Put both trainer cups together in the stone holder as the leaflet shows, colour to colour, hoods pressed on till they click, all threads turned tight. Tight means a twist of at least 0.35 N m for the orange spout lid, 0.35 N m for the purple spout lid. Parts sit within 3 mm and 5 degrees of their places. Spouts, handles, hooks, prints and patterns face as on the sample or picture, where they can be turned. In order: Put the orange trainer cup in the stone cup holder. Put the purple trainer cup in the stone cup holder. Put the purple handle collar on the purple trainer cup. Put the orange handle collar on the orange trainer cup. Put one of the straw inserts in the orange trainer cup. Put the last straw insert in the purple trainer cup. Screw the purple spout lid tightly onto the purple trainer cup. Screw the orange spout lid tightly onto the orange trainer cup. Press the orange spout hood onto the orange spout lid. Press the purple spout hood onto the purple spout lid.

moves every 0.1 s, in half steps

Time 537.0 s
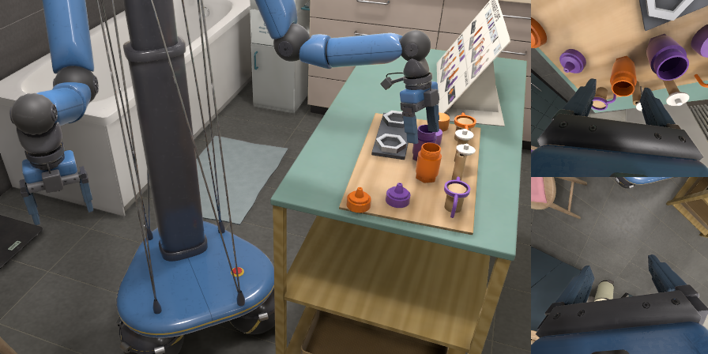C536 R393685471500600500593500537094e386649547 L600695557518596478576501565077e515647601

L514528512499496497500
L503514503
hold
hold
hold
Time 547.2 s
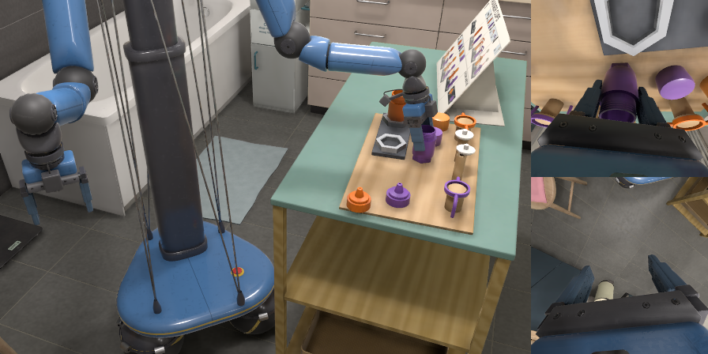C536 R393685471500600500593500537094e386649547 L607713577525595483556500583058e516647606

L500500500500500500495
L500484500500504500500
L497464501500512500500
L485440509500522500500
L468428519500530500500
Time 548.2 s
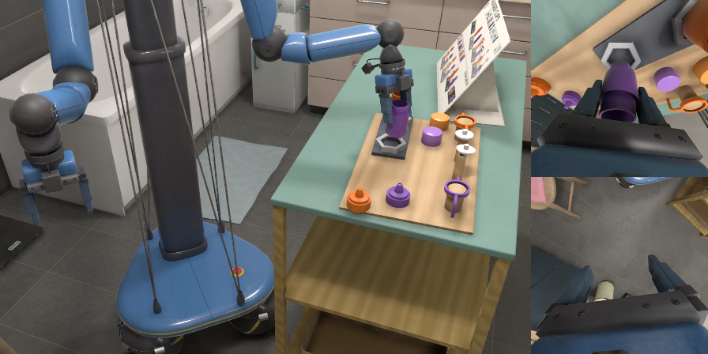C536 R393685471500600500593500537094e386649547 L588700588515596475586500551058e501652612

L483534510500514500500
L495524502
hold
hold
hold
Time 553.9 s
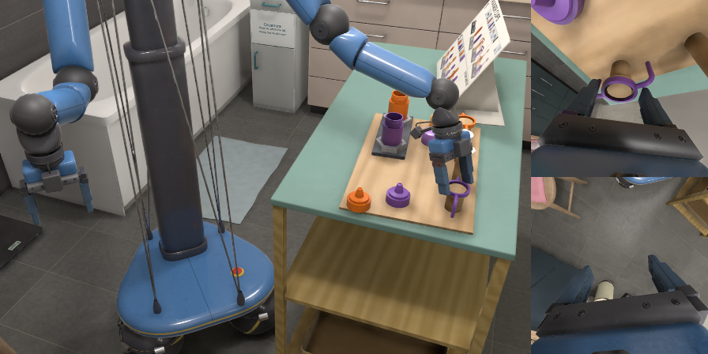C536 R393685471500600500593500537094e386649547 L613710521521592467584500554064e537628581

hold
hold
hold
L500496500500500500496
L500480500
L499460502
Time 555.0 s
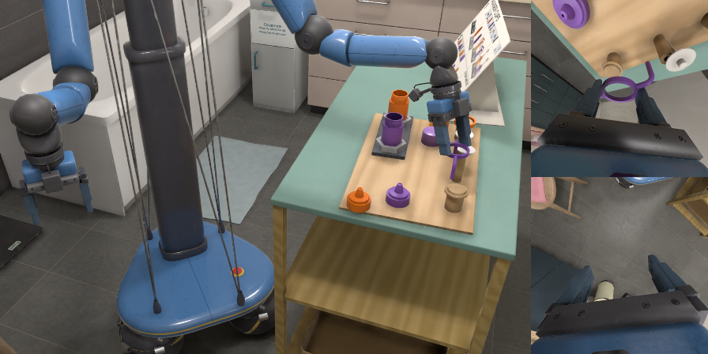C536 R393685471500600500593500537094e386649547 L612688534522592467583500555059e529637590

L489474599
L484484602
L478486601502498501500
L469488597
L461488594
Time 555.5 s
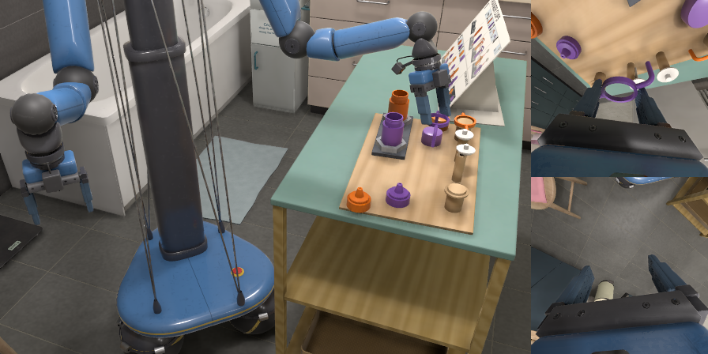C536 R393685471500600500593500537094e386649547 L605683561522592468582500557059e519646603

L454486591
L446488588
L441498586500498500500
L442510582
L453532567
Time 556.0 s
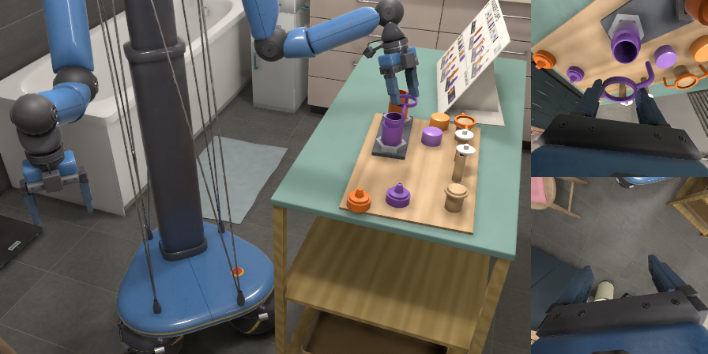C536 R393685471500600500593500537094e386649547 L590683585523592468582500557059e502652612

L465554548
L480556527
L494546508502498501500
L499526502
L500508500500500500500
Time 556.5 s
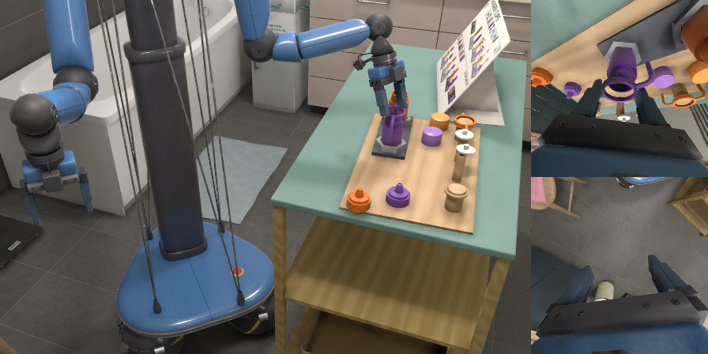C536 R393685471500600500593500537094e386649547 L586694589522592469582500558059e494653614

hold
hold
hold
hold
L501502503
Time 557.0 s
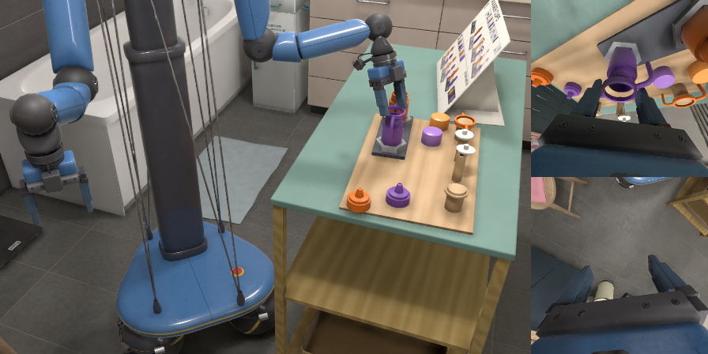C536 R393685471500600500593500537094e386649547 L586694590522592468582500558059e494653614

L503508503500502500500
L503516503
L502520501
L500522500
L498522499
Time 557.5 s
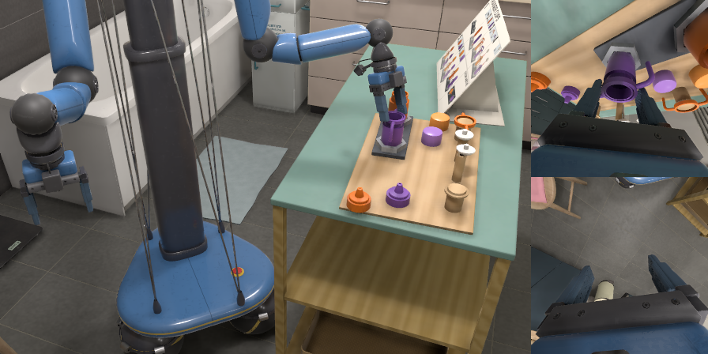C536 R393685471500600500593500537094e386649547 L587699590522592468582500557059e494653614

L498520499
L500516500
L499510502
L499502502
hold
hold
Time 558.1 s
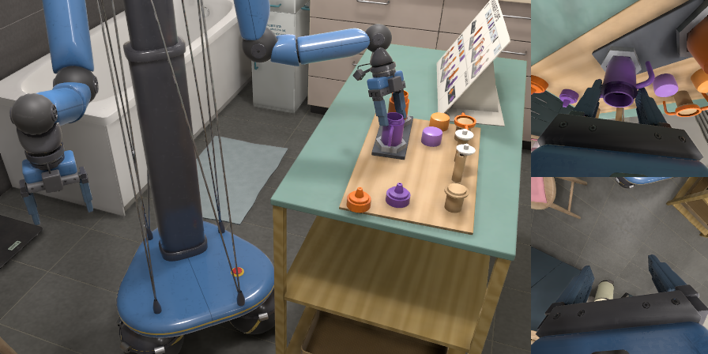C536 R393685471500600500593500537094e386649547 L586702590522592468582500557059e494653614

L500500500500500500519
hold
hold
hold
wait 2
L500490500
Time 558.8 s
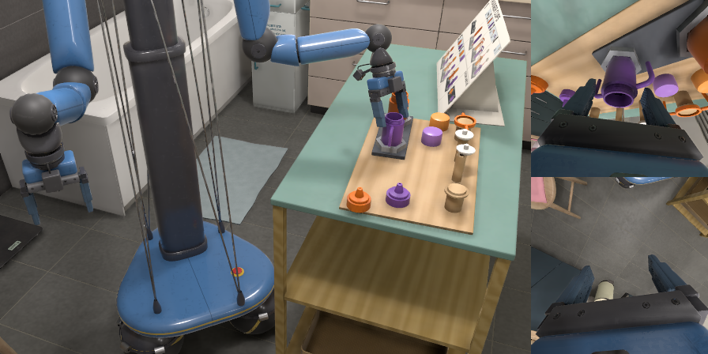C536 R393685471500600500593500537094e386649547 L586702590522592468582500557078e494653614

L500476500500498500500
L504462502500488500500
L507454503500476500500
L518454503500468500500
L530458506500466500500
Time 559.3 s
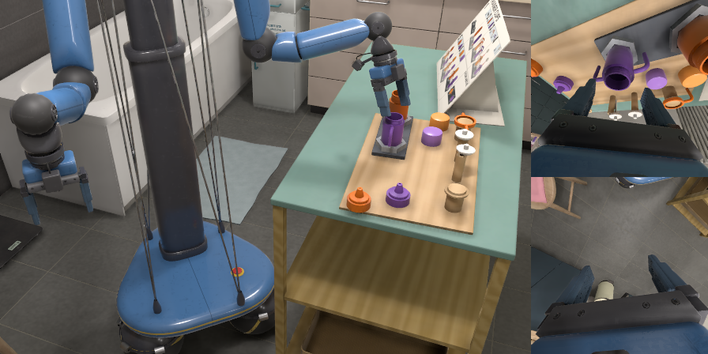C536 R393685471500600500593500537094e386649547 L589692591527592472572500570078e494653614

L540466508500464500500
L551480508500464500500
L555494509500466500500
L554502511500466500500
L554508511500464500500
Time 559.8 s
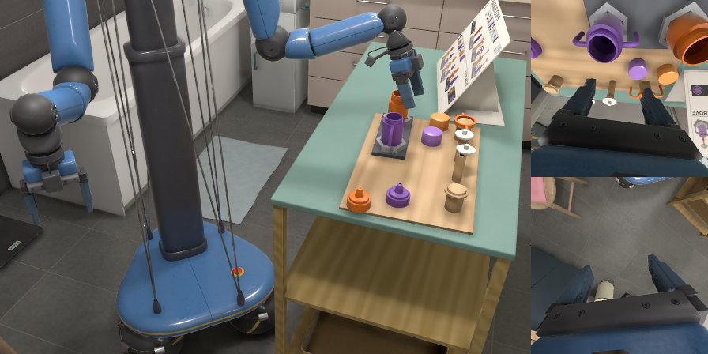C536 R393685471500600500593500537094e386649547 L602688593534592483544500590078e504651612

L555510509501464498500
L552514511501466498500
L549518512500466500500
L547520511500464500500
L548520509500464500500
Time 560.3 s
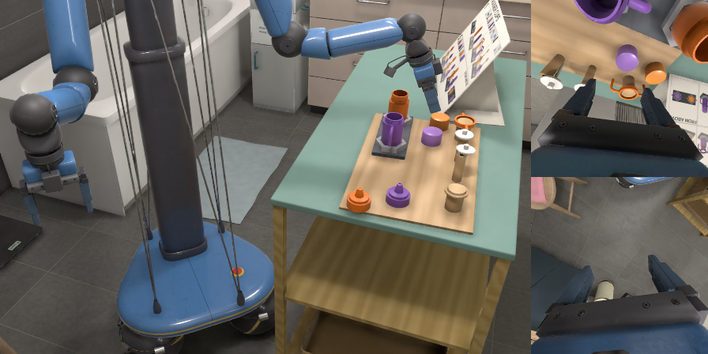C536 R393685471500600500593500537094e386649547 L615692596538592494515500599078e515648610

L548522509500464500500
L548522509501464498500
L547522511501466498500
L547522511500466500500
L546522510500466500500
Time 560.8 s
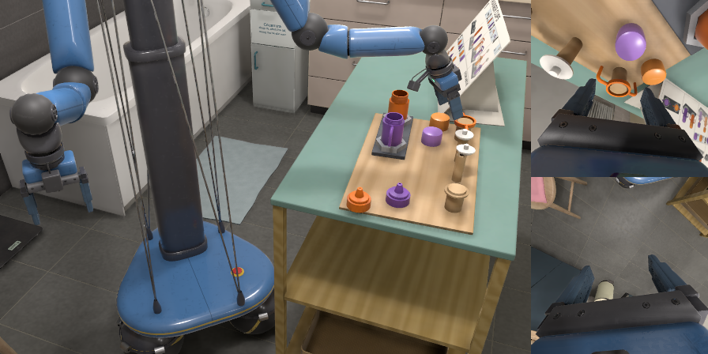C536 R393685471500600500593500537094e386649547 L629699599538592508481500598078e529641607

L544522509500466500500
L538520507500470500500
L528514505498478499500
L516506504501488498500
L506500502501494498500
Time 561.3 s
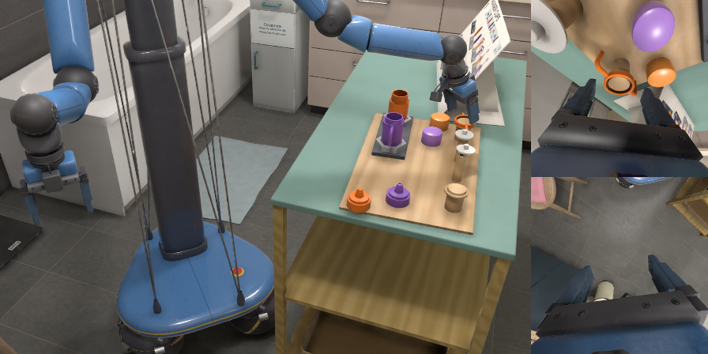C536 R393685471500600500593500537094e386649547 L639704601535592518455500589078e542632604

hold
hold
hold
L506514502
L509526504
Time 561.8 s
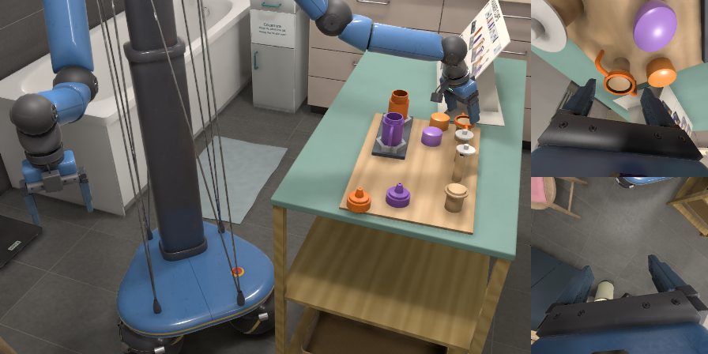C536 R393685471500600500593500537094e386649547 L639705601535592518454500589078e543631604

L511526505
L509522504
L506512502
L501502503500502500500
hold
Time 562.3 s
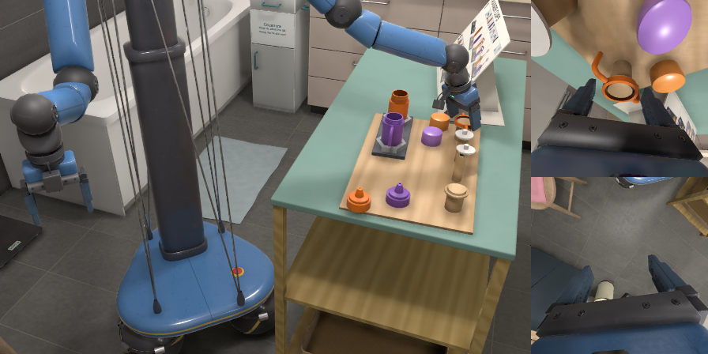C536 R393685471500600500593500537094e386649547 L642710602535592518454500589078e548626604

hold
L500500500500500500478
hold
hold
hold
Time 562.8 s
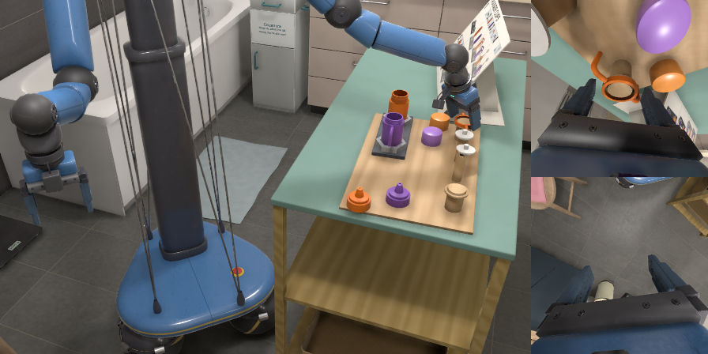C536 R393685471500600500593500537094e386649547 L642710602535592518455500589078e548626604

hold
hold
L498496499
L498480499
L497462501500500500496
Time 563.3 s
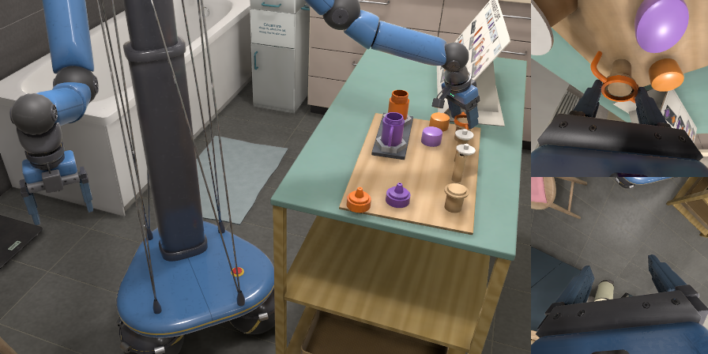C536 R393685471500600500593500537094e386649547 L641708602535592518455500589059e547627604

L485446509500502500500
L466436519500504500500
L445440529500506500500
L426454539499506502500
L414470545499506502500
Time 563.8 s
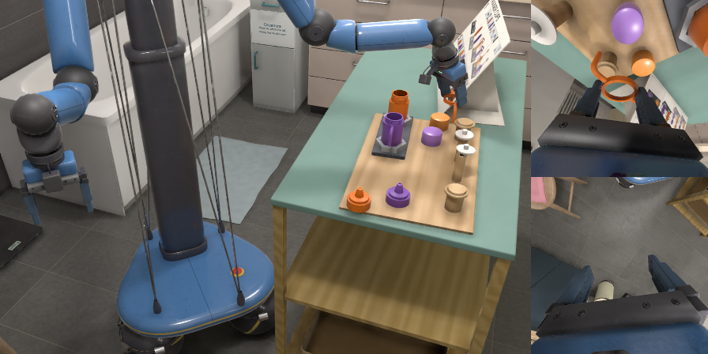C536 R393685471500600500593500537094e386649547 L630693608535592516458500591059e530641609

L409482547500506500500
L409492549502506501500
L409494549502506501500
L414496547502506501500
L420502543500506500500
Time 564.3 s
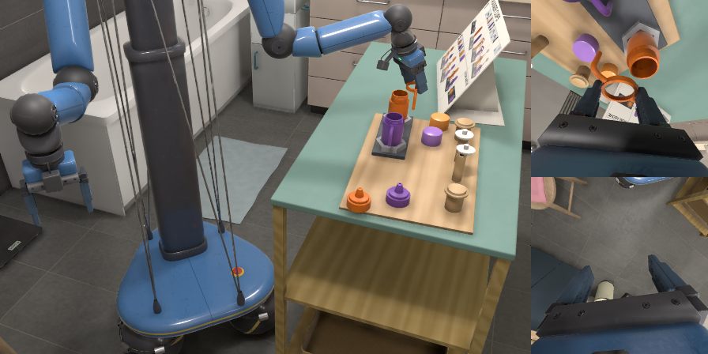C536 R393685471500600500593500537094e386649547 L605690620536592514464500593059e505651614

L442514530
L472524515502502501500
L491522505
hold
hold
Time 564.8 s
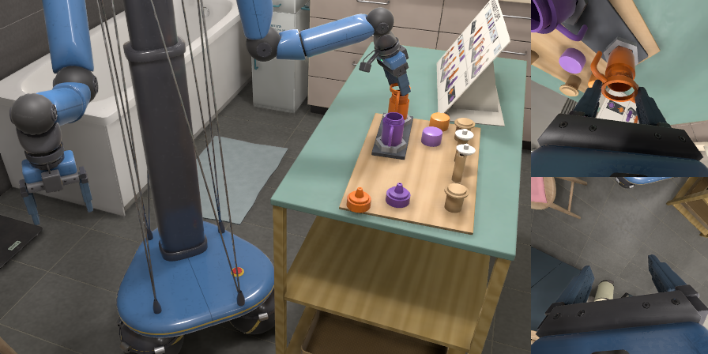C536 R393685471500600500593500537094e386649547 L597694624537592514466500594059e497652615

hold
hold
hold
hold
hold
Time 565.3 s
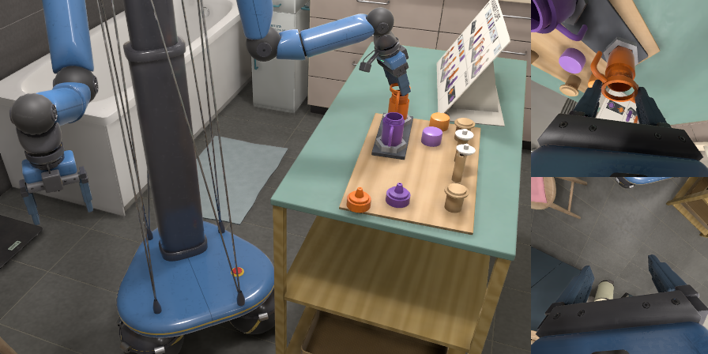C536 R393685471500600500593500537094e386649547 L597694624537592514466500594059e497652615

hold
L502504501
L502508501
L502514501
L500520500
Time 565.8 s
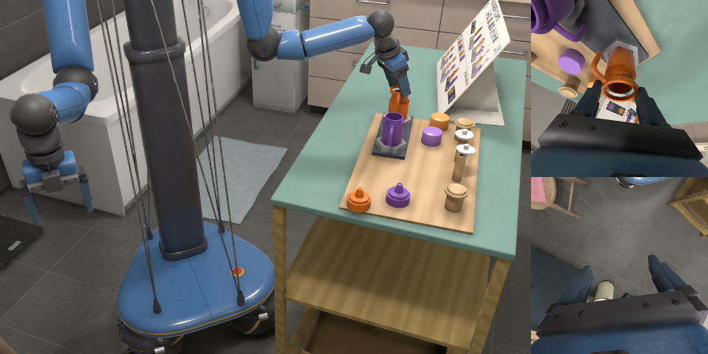C536 R393685471500600500593500537094e386649547 L597695625536592514466499594059e497652615

L500524500
L500524500
L500520500
L500516500
hold
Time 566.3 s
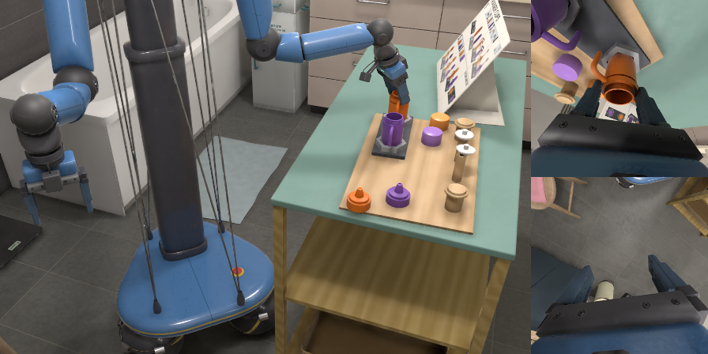C536 R393685471500600500593500537094e386649547 L598702624537592514466500594059e496653615

L499502502
hold
hold
L498500499500500500519
hold
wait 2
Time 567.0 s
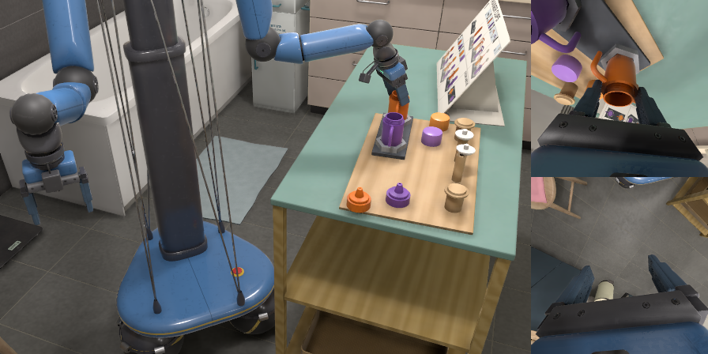C536 R393685471500600500593500537094e386649547 L597702625537592514466500594059e496653615

hold
hold
L502496501
L500480500
L501460498499502502500
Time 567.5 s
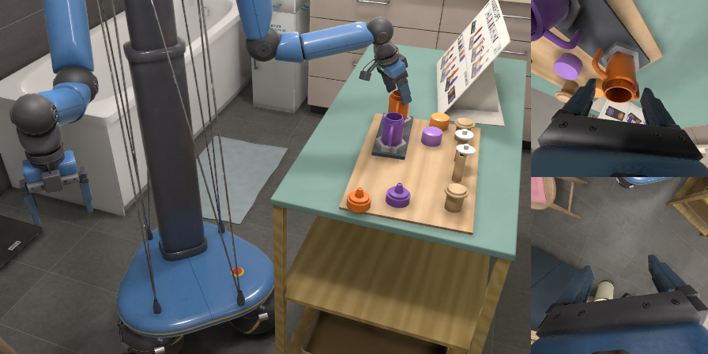C536 R393685471500600500593500537094e386649547 L597699624536592514466499594078e496653615

L503436486499504502500
L507422473499506502500
L511438446498508504500
L517466423498506506500
L525494409498506504500
